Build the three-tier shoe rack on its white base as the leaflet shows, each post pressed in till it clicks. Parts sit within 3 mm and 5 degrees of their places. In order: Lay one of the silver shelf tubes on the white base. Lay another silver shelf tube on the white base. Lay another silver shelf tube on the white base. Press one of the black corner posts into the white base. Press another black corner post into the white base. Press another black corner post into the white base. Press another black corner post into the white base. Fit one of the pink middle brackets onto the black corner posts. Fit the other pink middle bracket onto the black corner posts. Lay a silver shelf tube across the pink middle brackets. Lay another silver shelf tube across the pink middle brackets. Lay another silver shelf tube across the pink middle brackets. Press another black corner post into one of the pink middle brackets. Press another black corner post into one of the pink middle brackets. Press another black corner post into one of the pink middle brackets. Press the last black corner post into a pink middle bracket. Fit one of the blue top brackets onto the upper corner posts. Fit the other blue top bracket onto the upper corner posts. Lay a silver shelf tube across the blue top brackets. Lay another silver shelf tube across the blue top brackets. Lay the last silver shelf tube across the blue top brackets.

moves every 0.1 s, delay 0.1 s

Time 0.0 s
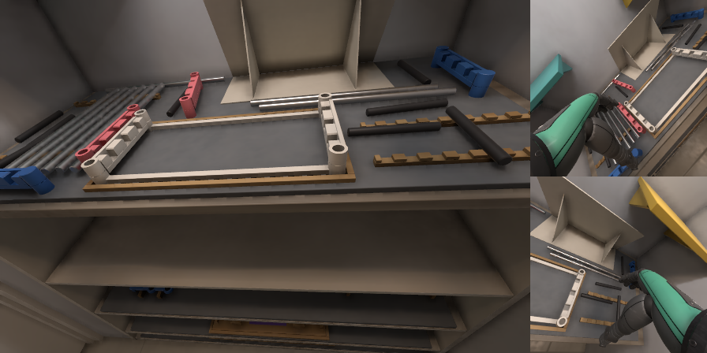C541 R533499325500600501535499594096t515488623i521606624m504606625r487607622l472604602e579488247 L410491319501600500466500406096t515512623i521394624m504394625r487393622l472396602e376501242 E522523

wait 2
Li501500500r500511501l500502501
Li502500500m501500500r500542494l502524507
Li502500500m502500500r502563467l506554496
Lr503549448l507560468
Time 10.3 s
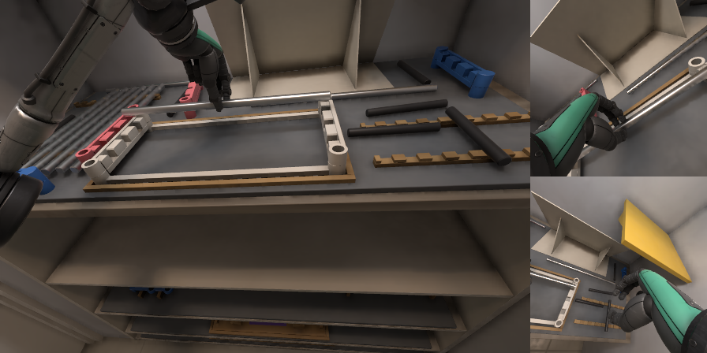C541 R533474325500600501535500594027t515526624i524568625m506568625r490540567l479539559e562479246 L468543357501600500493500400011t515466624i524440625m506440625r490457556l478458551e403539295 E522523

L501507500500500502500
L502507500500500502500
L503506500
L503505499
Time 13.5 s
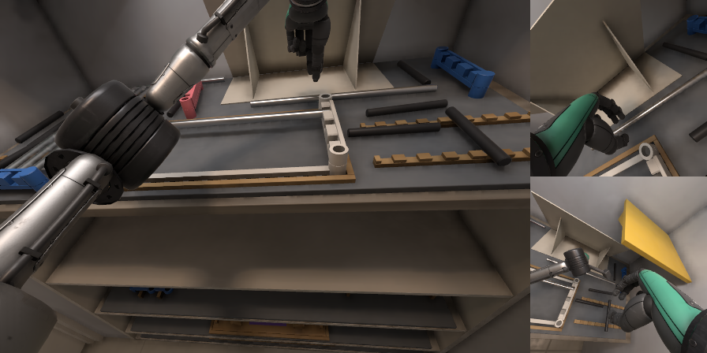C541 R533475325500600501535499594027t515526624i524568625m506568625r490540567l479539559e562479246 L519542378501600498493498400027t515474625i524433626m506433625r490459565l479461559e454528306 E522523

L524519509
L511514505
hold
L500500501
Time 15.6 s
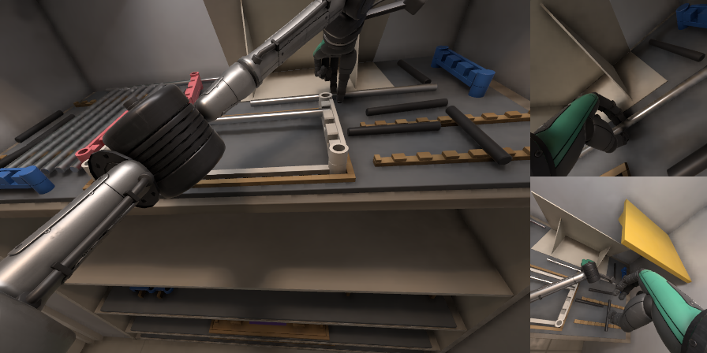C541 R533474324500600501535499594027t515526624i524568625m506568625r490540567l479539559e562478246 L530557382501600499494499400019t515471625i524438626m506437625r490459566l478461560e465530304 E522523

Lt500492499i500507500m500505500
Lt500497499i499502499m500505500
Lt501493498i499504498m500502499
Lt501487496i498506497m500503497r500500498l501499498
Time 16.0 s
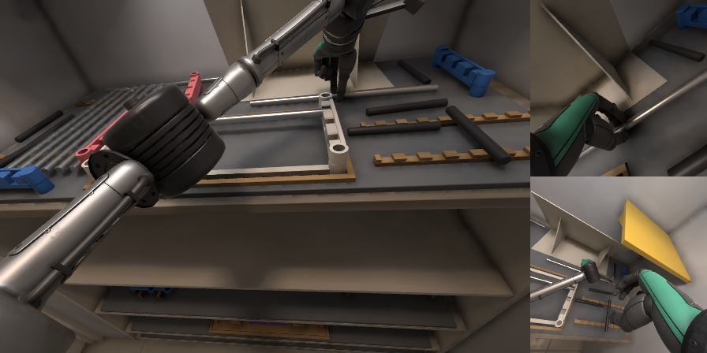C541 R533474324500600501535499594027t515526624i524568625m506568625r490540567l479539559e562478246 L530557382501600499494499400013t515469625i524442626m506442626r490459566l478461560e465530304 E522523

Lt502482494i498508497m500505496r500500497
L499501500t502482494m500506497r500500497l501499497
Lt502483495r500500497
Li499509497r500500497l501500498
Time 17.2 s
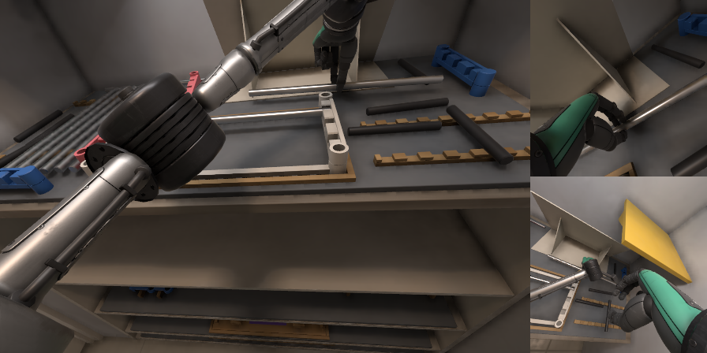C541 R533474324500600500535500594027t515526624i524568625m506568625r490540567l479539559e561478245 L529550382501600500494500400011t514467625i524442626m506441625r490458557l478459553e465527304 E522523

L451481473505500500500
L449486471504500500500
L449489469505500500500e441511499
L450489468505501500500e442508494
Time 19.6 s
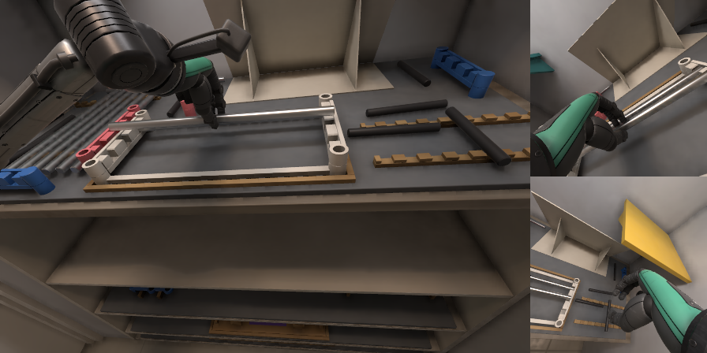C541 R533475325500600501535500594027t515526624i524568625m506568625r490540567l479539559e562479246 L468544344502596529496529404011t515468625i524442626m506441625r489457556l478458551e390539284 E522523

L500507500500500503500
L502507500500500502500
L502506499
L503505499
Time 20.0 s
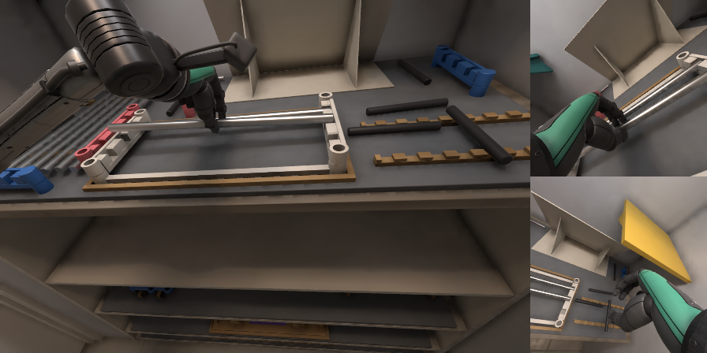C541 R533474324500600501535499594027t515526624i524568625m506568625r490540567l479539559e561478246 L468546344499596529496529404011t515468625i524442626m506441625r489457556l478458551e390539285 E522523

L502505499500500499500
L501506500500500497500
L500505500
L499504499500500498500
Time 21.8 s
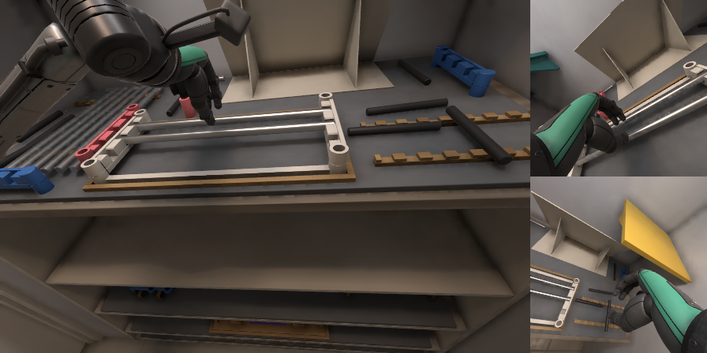C541 R533474324500600501535499594027t515526624i524568625m506568625r490540567l479539559e562478246 L467538343502595530504530405024t514473625i525435626m506434625r490459558l478459552e391538286 E522523

L471477524502483495500e501492501
L466485530503481494500
L465487532504481495500r500500502l500500502
L463493533503481496500r500500502
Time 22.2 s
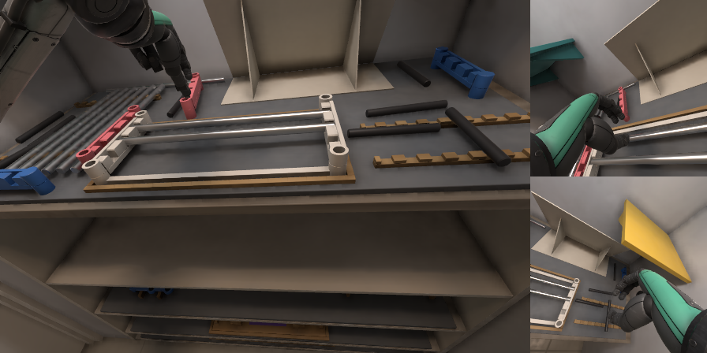C541 R533475325500600501535499594027t515526624i524568625m506568625r490540567l479539559e562479246 L455529354501594533529531409027t515474625i524432626m506432625r490460563l479460557e393536288 E522523

L462495535502481496500r500500502l500500502
L460498536501481497500r500500502
L459501536500481498500
L459504535499481499500e508497507
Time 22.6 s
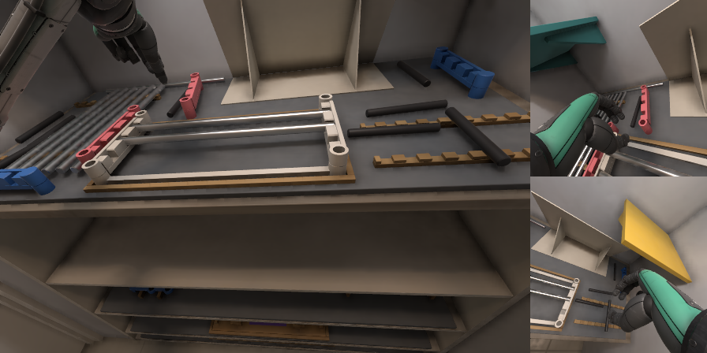C541 R534475325500600501535500594027t515526624i524568625m506568625r490540567l479539559e562479246 L441528366497594534550531419027t515475625i524432626m506432625r490460565l478461559e394536288 E522523

L460506534499481499500e509496508
L462507531498480500500
L466508527497480500500
L472509522497481501500
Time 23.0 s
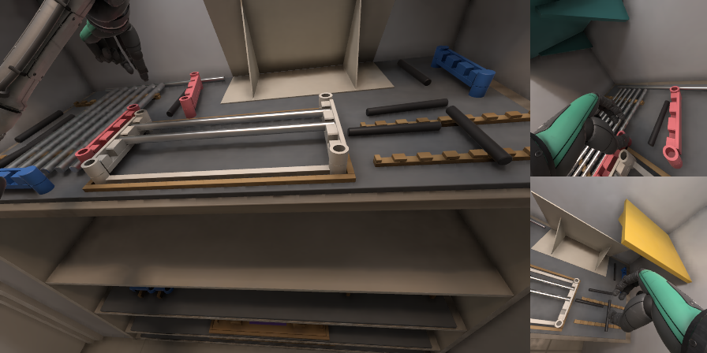C541 R533474325500600501535499594027t515526624i524568625m506568625r490540567l479539559e562478246 L422530380489595529573527437027t515475625i524432626m506432625r490460566l478460559e398534292 E522523

L476510517497481501500
L481511511496481501500
L485511508496481500500
L488511505495481500500
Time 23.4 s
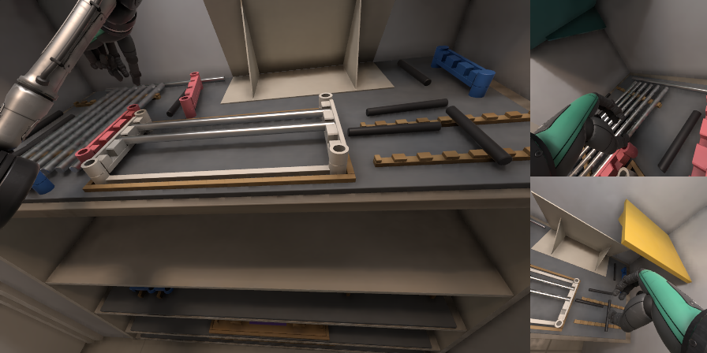C541 R533474325500600501535499594027t515526624i524568625m506568625r490540567l479539559e562478246 L412535386482597519587524457027t515475625i524432626m506432625r490460566l478460559e406533297 E522523

L489511503495481500500
L490512502495482501500
L491513501496482501500
L494516501497484500500
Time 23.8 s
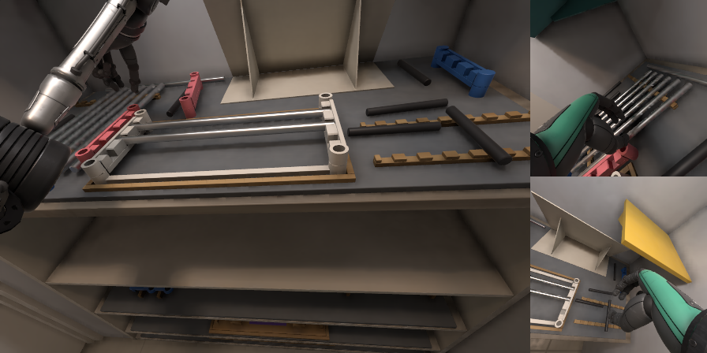C541 R533474325500600501535499594027t515526624i524568625m506568625r490540567l479539559e562478246 L407540387479598507595522479027t515475625i524432626m506432625r490460566l478460559e416531302 E522523

L496516500499488500500
L498511500500493500500
hold
hold
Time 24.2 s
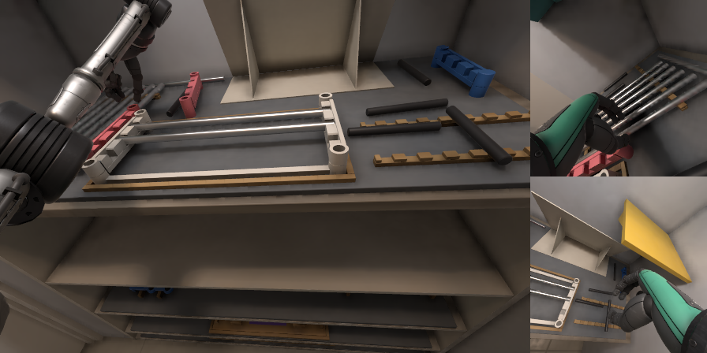C541 R533474325500600500535500594027t515526624i524568625m506568625r490540567l479539559e562478246 L406546387479598502597522494027t515475625i524432626m506432625r490460566l478460559e423530304 E522523

hold
hold
L498507499500500505500t500497499i500502499m500501499
L497513499500500509500t500492498i500505499m500503499r500500499l501500500
L497514499500500509500t500497500i500502500m500502500r500500501
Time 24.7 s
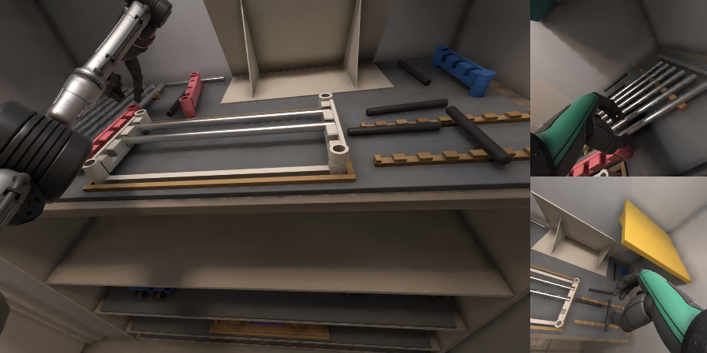C541 R533474325500600501535499594027t515526624i524568625m506568625r490540567l479539559e562478246 L405546387476597502597524494026t515474625i524433626m506432625r490460566l478460559e422530304 E522523

L498509500500500507500t500498500i500501500r500500501
L498508499t500494498i500503499m500503499r500500498l500500499
L498509499t500501500i500499500m500501500r501500500l500501501
L497508500i500499501r500500501
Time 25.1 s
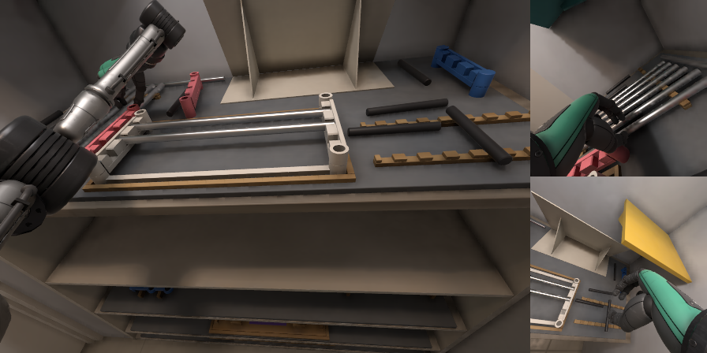C541 R533474325500600501535500594027t515526624i524568625m506568625r490540567l479539559e562478246 L404551387467594502594533493018t515468624i524437625m506435625r490460566l479460559e421534304 E522523

L498506500i500498501r500500501l500500501
L499505500
L501504500500500501500
L501504500
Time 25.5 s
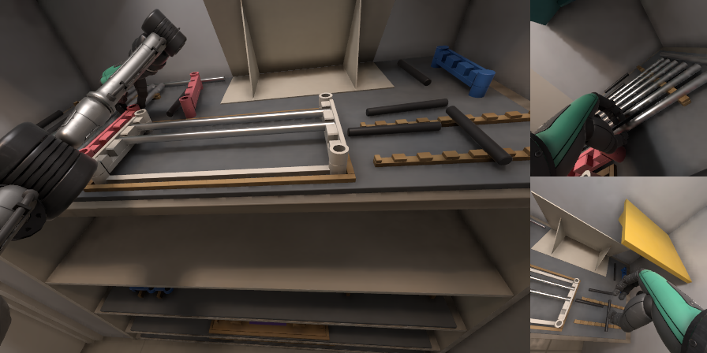C541 R533474325500600501535499594027t515526624i524568625m506568625r490540567l479539559e562478246 L403554387467594502594533494020t515471624i524435626m506435625r490460566l479461560e420536304 E522523

L501504500
hold
hold
hold
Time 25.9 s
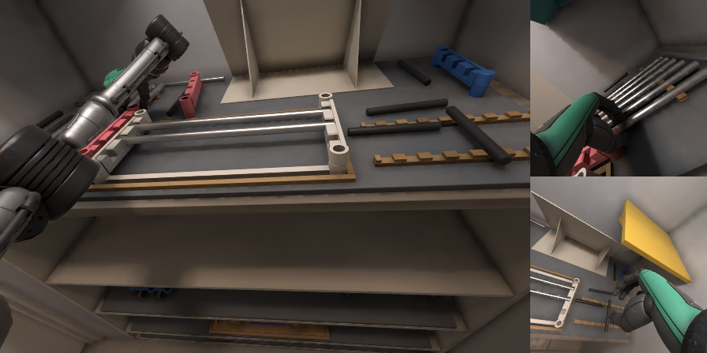C541 R533474325500600501535500594027t515526624i524568625m506568625r490540567l479539559e562478246 L403556387466594502594534494021t515471624i524435626m506435625r490460566l479461560e421537304 E522523

hold
hold
L500499499
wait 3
Lt500495500i500506499m500504500
hold
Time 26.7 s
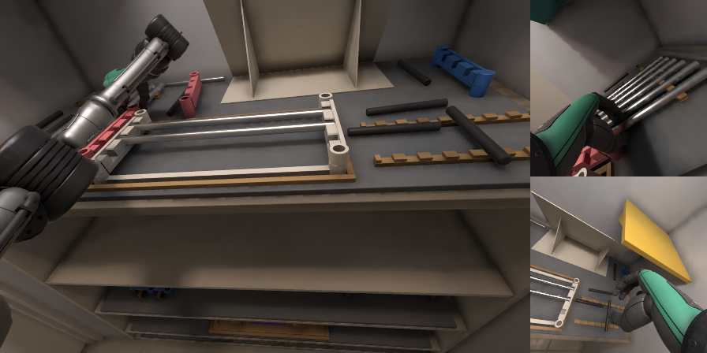C541 R533474325500600501535500594027t515526624i524568625m506568625r490540567l479539559e562478246 L403555386466594502594534494020t515471624i524435626m506435625r490460566l479461560e420537303 E522523

Li500505500m500504500
Li500499500m501500500
Lt500496499i499502499m500502499l500500499
Lt501490497i499505498m500504498r500500497l501500497
Lt501487495i499508497m499506497
Lt501488496i499507498r500500497l501499497
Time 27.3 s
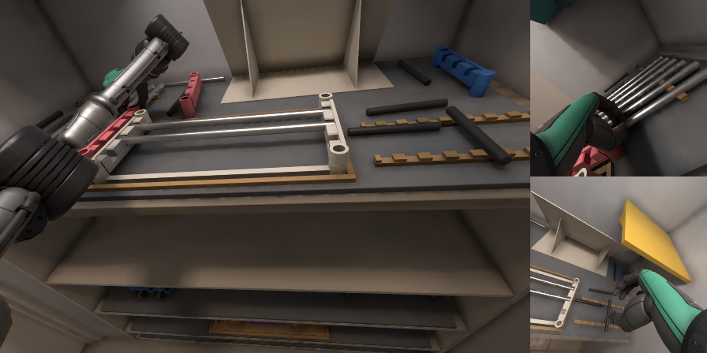C541 R533474325500600501535500594027t515526624i524568625m506568625r490540567l479539559e562478246 L403555386466594502594534494012t515466624i524439625m506439625r490460565l479461559e420537303 E522523

Li499507498m500506498r500500497l501500498
Lr500500497l500500498
Lr500500497l500500498
Lr500500497l500500498
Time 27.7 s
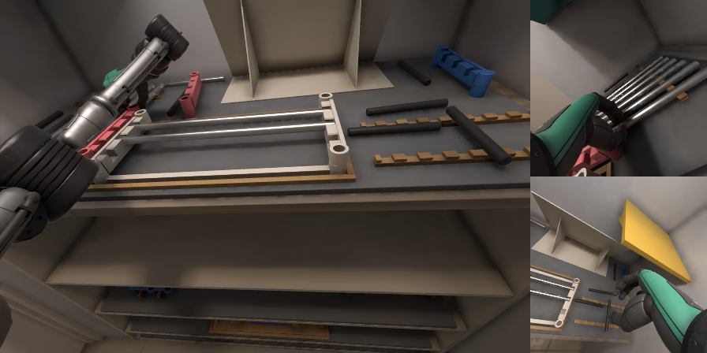C541 R533474325500600501535499594027t515526624i524568625m506568625r490540567l479539559e562478246 L403556386466594502594534494011t515465624i524439625m506439625r490460561l479460555e420537303 E522523

hold
L500497500500501500500r500499498l500499498
L500484500500504500500e494492499
L500471499499508499500e490487498
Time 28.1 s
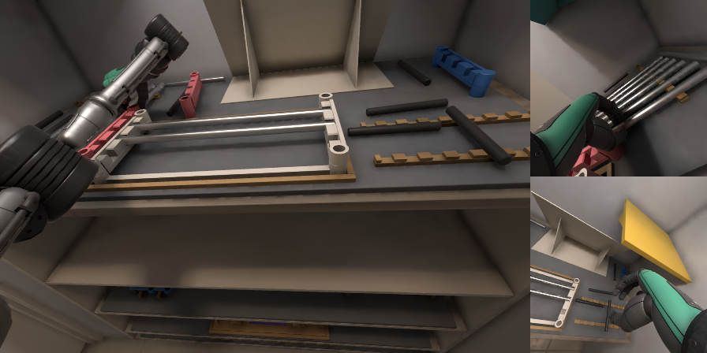C541 R533474325500600500535500594027t515526624i524568625m506568625r490540567l479539559e562478246 L403555387466594502594534493011t515465624i524440625m506440625r490460558l479460552e420537303 E522523

L503467497498513498500t501488496r500499499l500499499e484489495
L507473495497517497500
L510482495497519497500
L512486495498520496500r499499499
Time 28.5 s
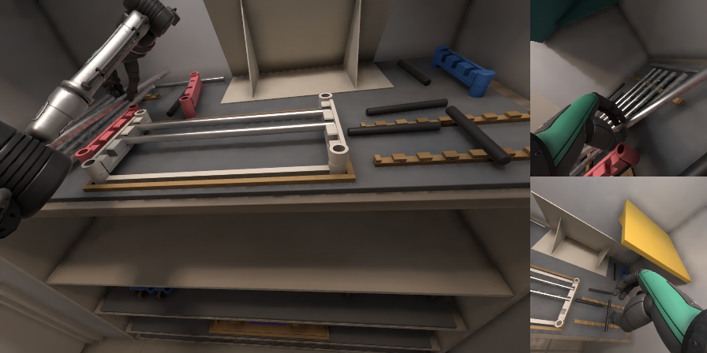C541 R533474325500600501535499594027t515526624i524568625m506568625r490540567l479539559e562478246 L405544386469595505592532477011t515465624i524440625m506439625r490459557l478459551e414533302 E522523

L513490494498520496500
L513490493498520496500
L514491492498520497500
L514492492498519496500
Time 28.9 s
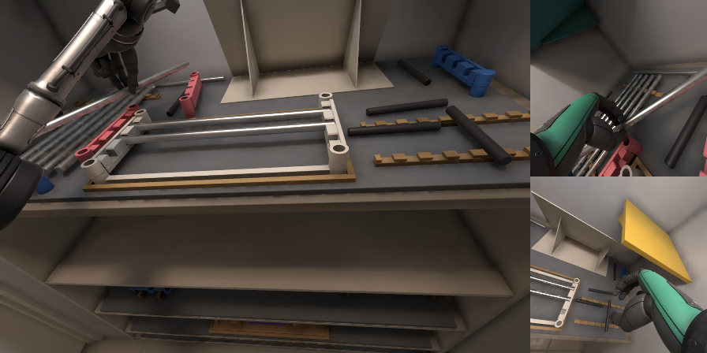C541 R533474325500600500535500594027t515526624i524568625m506568625r490540567l479539559e562478246 L410540384476596510583526451011t515465624i524440625m506439625r490458556l478458551e406534297 E522523

L514492491497519496500
L514492489497519496500
L514492486497520497500e483497488
L514492484497520497500
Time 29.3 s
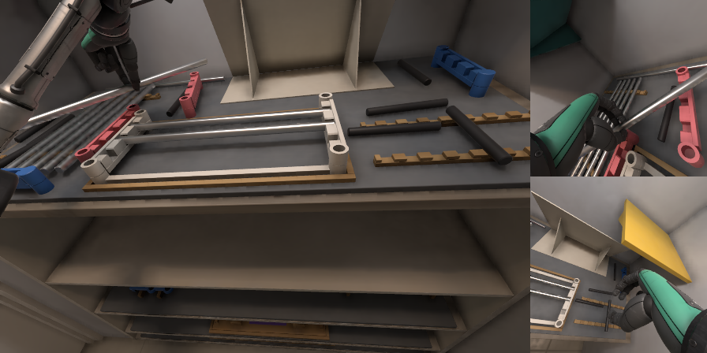C541 R533474325500600500535500594027t515526624i524568625m506568625r490540567l479539559e562478246 L417536380485598513566520427011t515465624i524440625m506439625r490458556l478458551e400534293 E522523

L515492481496520497500
L516492479496520497500
L515492477496519497500
L515492474495519497500
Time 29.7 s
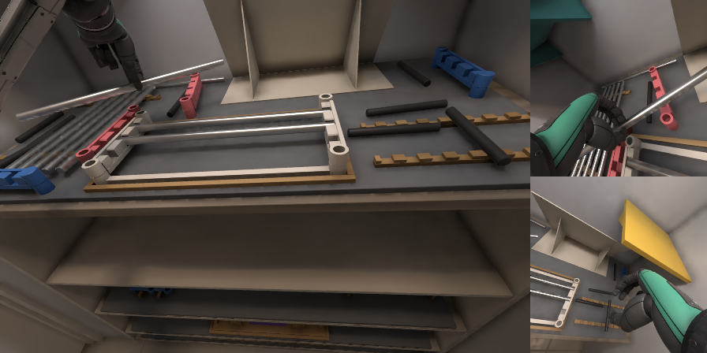C541 R533475325500600500535500594027t515526624i524568625m506568625r490540567l479539559e562479246 L424533372492599512543514411011t515465624i524440625m506439625r490458556l478458551e394534289 E522523

L516492470495519497500
L518492467495520498500
L523494464495520498500
L530496462494519499500
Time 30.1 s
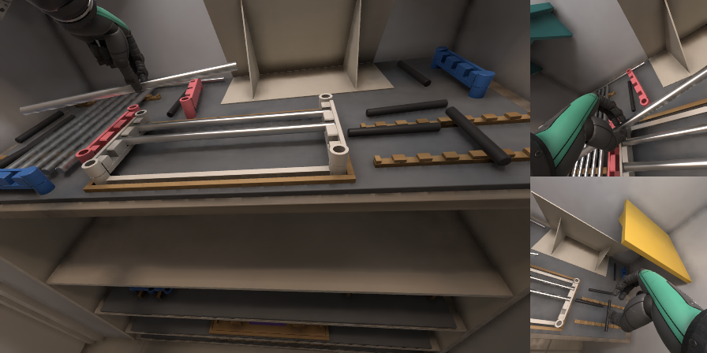C541 R533475325500600500535500594027t515526624i524568625m506568625r490540567l479539559e562479246 L431531362497600508521508403011t515465624i524440625m506439625r490458556l478458551e389533283 E522523

L537500461495516499500
L542503462496512500500e503499504
L546507466497508500500
L548509469498505500500
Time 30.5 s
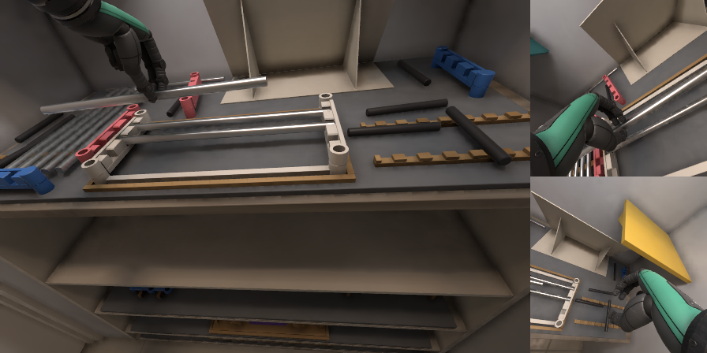C541 R533474325500600500535500594027t515526624i524568625m506568625r490540567l479539559e562478246 L445531347499600502499502400011t515465624i524440625m506439625r490458556l478458551e388532282 E522523

L550512471e522503520
L548514473499501501500e519495517
L537518480e512492510
L523520487
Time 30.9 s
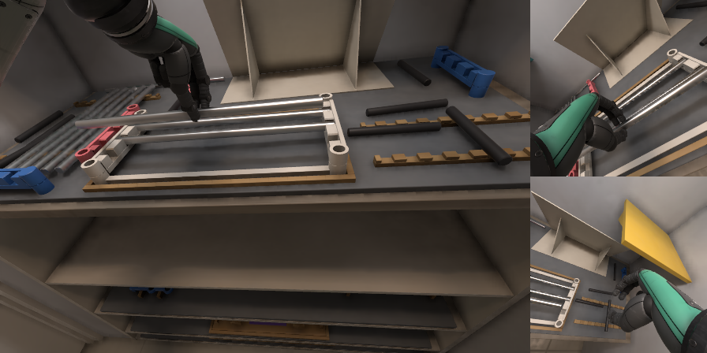C541 R533474325500600501535499594027t515526624i524568625m506568625r490540567l479539559e562478246 L465535335499600500494500400011t515465624i524440625m506439625r490458556l478458551e395533289 E522523

L510515494
L503506498500501500500
hold
hold
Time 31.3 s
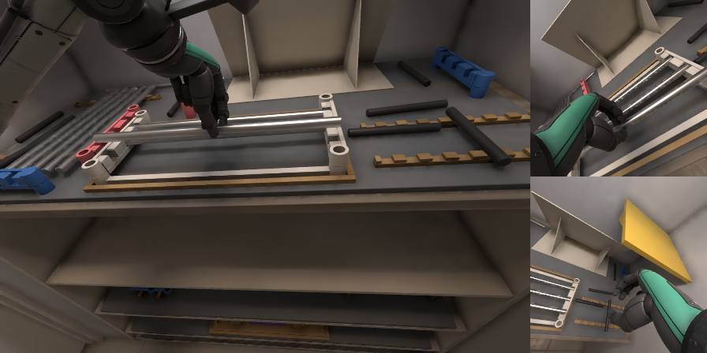C541 R533475325500600500535500594027t515526624i524568625m506568625r490540567l479539559e562479246 L471542332498600500493500400011t515465624i524440625m506439625r490458556l478458551e396533290 E522523

L499503500500499501500
L498507500500498502500t502488496m499506497r500499499
L498509500500498503500
L499508500500499503500
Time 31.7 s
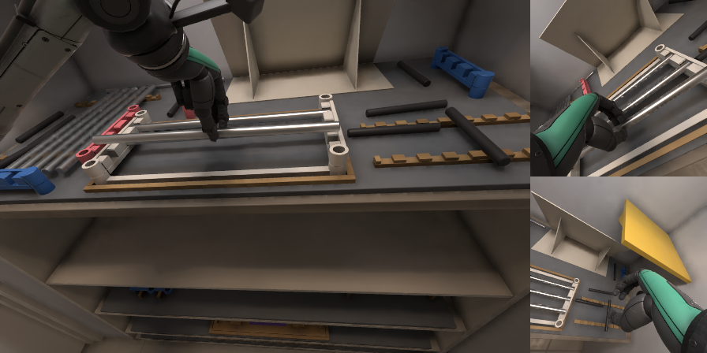C541 R533475325500600501535500594027t515526624i524568625m506568625r490540567l479539559e562479246 L470543332496600500494500400011t515465624i524440625m506440625r490458556l478458551e396533290 E522523

L501507499
L502507499500500502500
L503506499
L503506500
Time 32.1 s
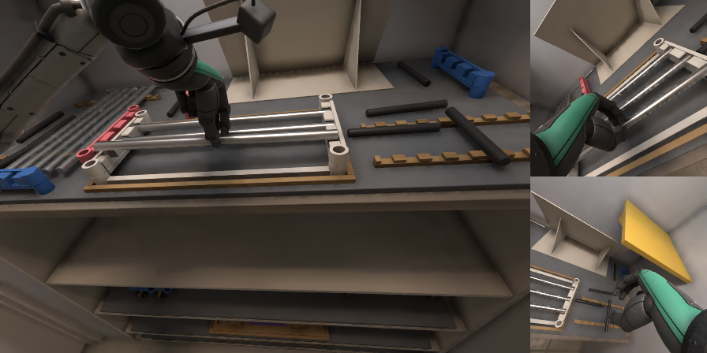C541 R533475325500600501535499594027t515526624i524568625m506568625r490540567l479539559e562479246 L471547332493600500495499400011t515465624i524440625m506440624r490457556l478458551e397534291 E522523

L502505500500500499500
L501505499500500497500
L500505499500500497500
L499504499500500498500
